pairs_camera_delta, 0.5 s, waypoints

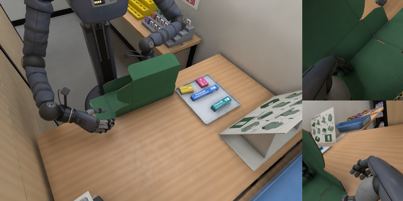R -190 67 790, 57 -11 81, 71 57 -43, 52, tips 15 13 125, 21 81 125, 4 80 125, -12 81 122, -27 83 109. L -15 -62 953, -3 62 78, -28 -76 59, 83, tips 15 3 124, 21 -96 126, 4 -95 125, -13 -96 122, -27 -96 107. Base. Camera 734, 4 -61 -79

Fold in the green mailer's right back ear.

R: position x=+63 y=+16 z=+3 rotation rx=+2.6 ry=+0.9 rz=-0.8 grip=+1 thumb thumb_x=+0 thumb_y=+0 thumb_z=+0 index index_x=+0 index_y=+0 index_z=+0 middle middle_x=+0 middle_y=+0 middle_z=+0 ring ring_x=+0 ring_y=+0 ring_z=+0 | L: position x=+0 y=+7 z=+12 rotation rx=+2.0 ry=-0.4 rz=+0.4 grip=+1 thumb thumb_x=+0 thumb_y=-2 thumb_z=+0 index index_x=+0 index_y=-1 index_z=+0 middle middle_x=+1 middle_y=-6 middle_z=+2 ring ring_x=+0 ring_y=+0 ring_z=+0 little little_x=+0 little_y=-2 little_z=+0 | base forward=+0 left=+0 turn_left=+0.0
